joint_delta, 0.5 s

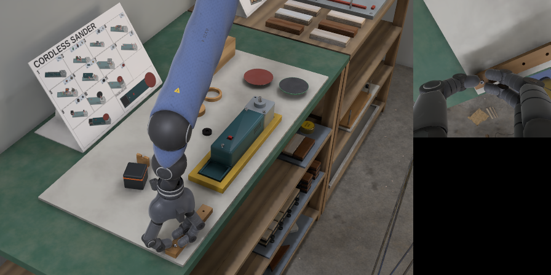R joints 86 -8 -124 75 -57 3 -46, 710 225 29, 0 -1 -100, -74 -67 0, 9, tips 0 -17 159, 15 15 160, -15 14 160. Torso joints 929. Base. Camera 438 1167 1158, 15 -76 -63, -98 -19 0

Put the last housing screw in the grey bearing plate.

R500500500500500500500491t500505500i500493500m500495500 B500500500
